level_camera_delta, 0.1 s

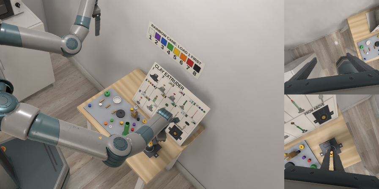R 247 1342 648, 0 100 0, 16 0 -99, 12. L -152 1123 1270, 0 100 0, 52 0 -85, 128. Base. Camera 1434, 11 81 58, 99 -13 0

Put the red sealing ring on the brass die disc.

R497501499500500500498 L500500500500500500500 B500500500
